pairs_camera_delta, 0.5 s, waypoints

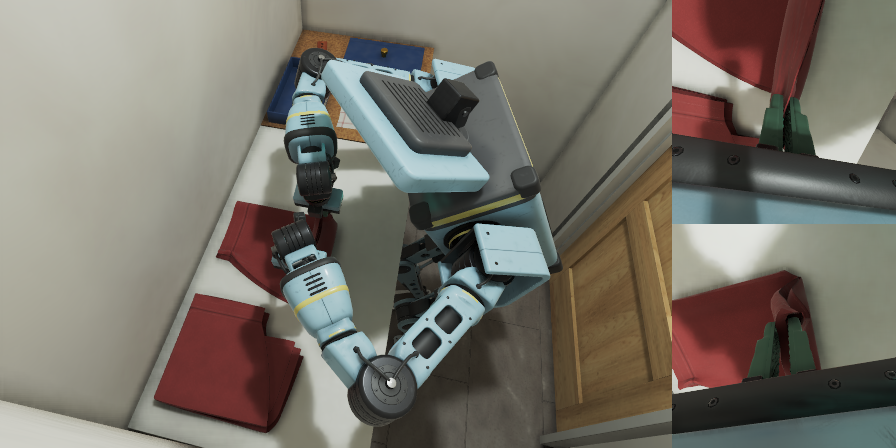R -38 -33 1084, 4 30 95, 97 20 -10, 11. L -76 117 989, 2 40 92, 97 20 -11, 5. Base. Camera 1059, 0 -52 -85

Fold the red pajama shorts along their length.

R: position x=-42 y=-5 z=+9 rotation rx=-1.1 ry=+2.6 rz=-1.8 grip=-5 | L: position x=-42 y=-5 z=+9 rotation rx=-1.0 ry=+2.7 rz=-1.6 grip=-5 | base forward=+0 left=+0 turn_left=+0.0
